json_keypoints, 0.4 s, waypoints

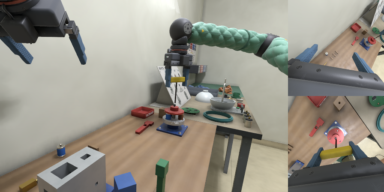R 601 -312 203, 0 -1 -100, -49 -87 1, 79. L 743 102 288, 41 -62 -68, -82 -57 3, 110. Camera 393 293 283, 50 -84 -22, -85 -52 4
{"right": {"points": [601.0, -311.0, 323.0, 625.4, -268.5, 202.8, 576.5, -354.8, 203.3]}, "left": {"points": [694.5, 176.4, 368.6, 689.8, 65.4, 289.4, 796.5, 139.5, 285.8]}}

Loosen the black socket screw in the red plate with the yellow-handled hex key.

{"right": {"points": [601.9, -311.5, 323.1, 645.5, -304.1, 202.9, 557.6, -320.0, 203.3]}, "left": {"points": [694.2, 176.2, 368.8, 689.6, 65.1, 289.7, 796.3, 139.3, 286.2]}}
